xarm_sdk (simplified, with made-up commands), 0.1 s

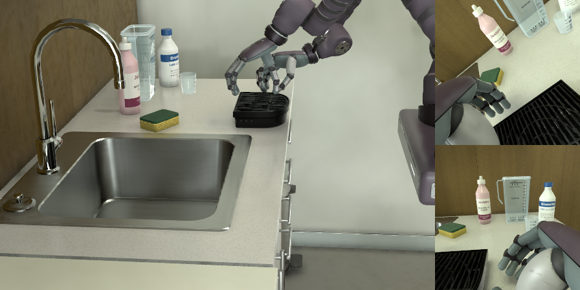R 537 -374 903, 43 55 -72, 90 -35 26, 24, tips 15 22 139, 21 62 140, 4 62 141, -12 62 136, -27 65 121. L 565 -222 944, -1 0 -100, -100 -1 1, 91, tips 15 11 139, 21 -95 141, 4 -96 141, -12 -96 136, -27 -98 121. Camera 413 1618 1486, 13 -93 -36, -99 -13 -3
right.set_servo_cartesian([537.4, -374.2, 902.9, 160.1, -40.1, 81.6])
right.set_gripper_position(179)
right.move_thumb(14.8, 22.5, 139.5)
right.move_index(20.9, 61.5, 140.4)
right.move_middle(4.1, 61.5, 140.6)
right.move_ring(-12.5, 62.3, 136.1)
right.move_little(-27.3, 64.8, 120.9)
left.set_servo_cartesian([565.1, -222.2, 943.7, 179.6, 0.0, -89.4])
left.set_gripper_position(678)
left.move_thumb(15.0, 10.8, 139.4)
left.move_index(20.9, -94.9, 140.7)
left.move_middle(4.0, -95.5, 140.5)
left.move_ring(-12.5, -96.2, 136.0)
left.move_little(-27.3, -98.2, 120.9)

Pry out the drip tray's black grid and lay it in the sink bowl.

right.set_servo_cartesian([538.0, -371.8, 902.3, 160.2, -40.1, 81.8])
right.set_gripper_position(181)
right.move_thumb(14.9, 22.3, 139.5)
right.move_index(21.0, 61.0, 140.5)
right.move_middle(4.1, 61.7, 139.9)
right.move_ring(-12.5, 62.2, 136.1)
right.move_little(-27.3, 64.7, 120.8)
left.set_servo_cartesian([569.8, -227.8, 939.9, 179.6, 0.8, -89.4])
left.move_thumb(15.1, 11.1, 139.4)
left.move_middle(4.0, -95.3, 140.5)
left.move_ring(-12.5, -96.1, 136.0)
